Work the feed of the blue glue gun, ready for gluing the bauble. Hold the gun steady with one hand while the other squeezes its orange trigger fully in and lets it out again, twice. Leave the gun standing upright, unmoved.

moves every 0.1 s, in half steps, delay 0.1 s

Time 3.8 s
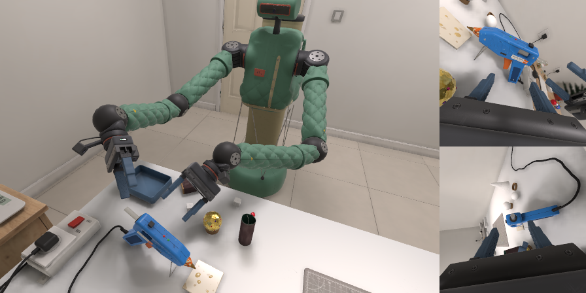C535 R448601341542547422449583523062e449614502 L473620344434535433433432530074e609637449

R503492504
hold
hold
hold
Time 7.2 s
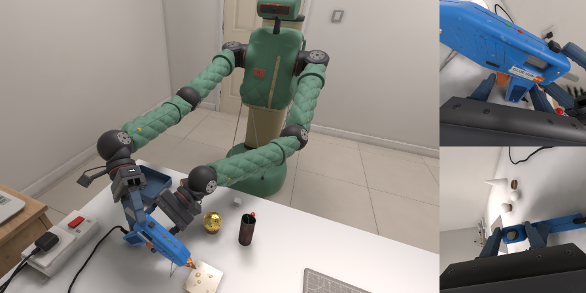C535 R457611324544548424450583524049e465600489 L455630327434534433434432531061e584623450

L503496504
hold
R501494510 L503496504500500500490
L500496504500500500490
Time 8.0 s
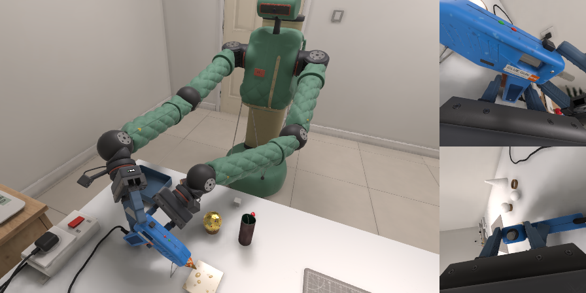C535 R457611324544548424450584523049e466600489 L454629327434534433434432531047e583622450

L498500504500500500490
R502496508499500502500 L500500504
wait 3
L500500504500500500515
hold
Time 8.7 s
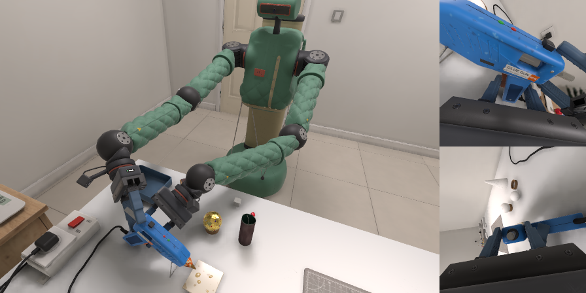C535 R457611324544547424450584523049e465600489 L454629327434534433434432531047e583622450

L503500504
R507496508 L499494506500502500500
L502494505500502500503
L505494503e487482499
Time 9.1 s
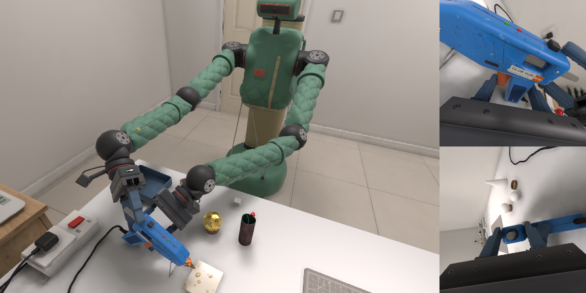C535 R457611325544547423450584523049e465600490 L454630327434534433433432530066e583622450

L508496502500500500509e488482498
Le483484502
hold
hold
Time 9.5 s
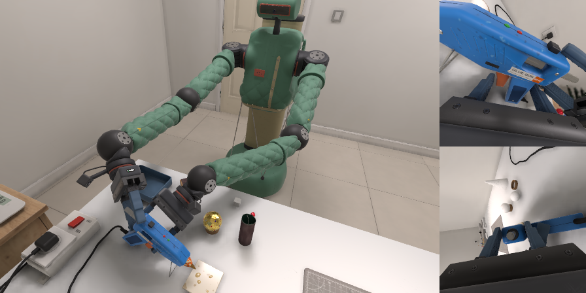C535 R457611325544547423450584523049e465601490 L455630327434534433433432530075e584622450

hold
L504496505500500500483
L505496503
hold
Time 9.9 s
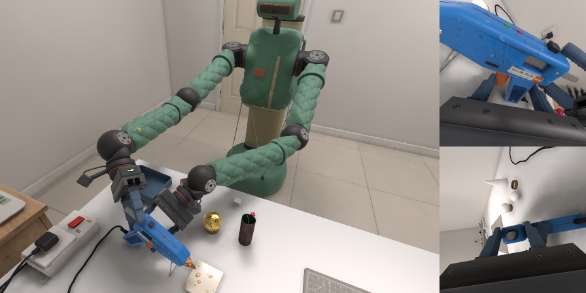C535 R457611325544547423450584523049e465601490 L455630327434534433433432530059e585622450

hold
L503496504499500502490
L499496506499500502490
L497498505500500500490
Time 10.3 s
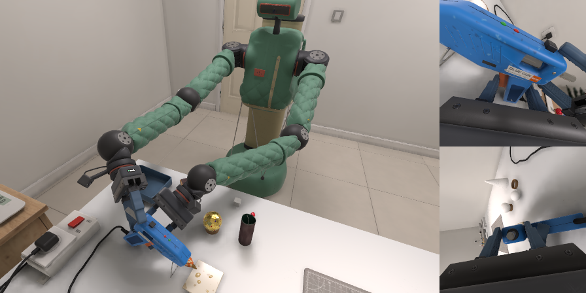C535 R457611325544547423450584523049e465601489 L455629327434534433434431530052e584622450

L494498506501502498490
L496496507500502500490
L500498504500500500490
L503500504500500500490
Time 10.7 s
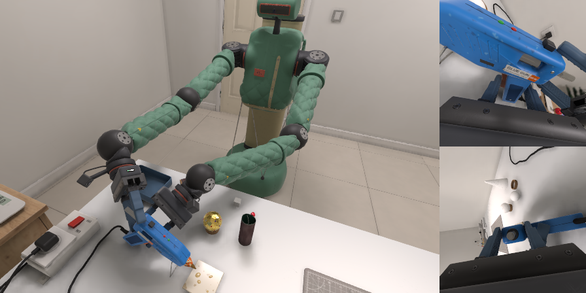C535 R457611325544547423450584523049e465601489 L454629327434534433434432530047e584622450

L503500504500500500490
L503500504500500500490
hold
hold
L503500504500502500515
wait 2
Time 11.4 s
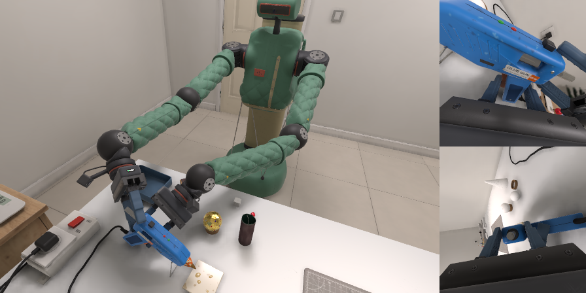C535 R457611325543548424450583523049e465600490 L454630327434534433434432530062e584622450

hold
L502494505500500500503
L507496504
L508496502500500500509
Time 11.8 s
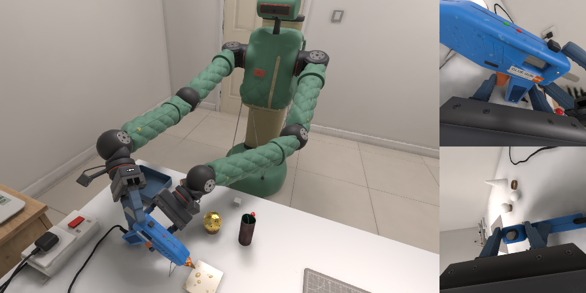C535 R457611325543548424450583523049e465600490 L455630327434534433433432530065e584622450

hold
hold
hold
L512494511
L529488525
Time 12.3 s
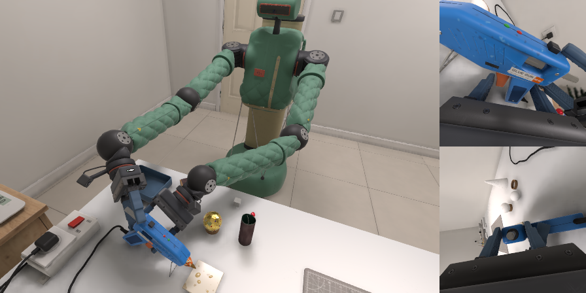C535 R457611325544547423450584523049e465601490 L455630327434534433433432530075e585623450

L548478542
L561468559
R502494508499500502510 L565462565e576546499
R502494508499500502508 L564464567e573540499
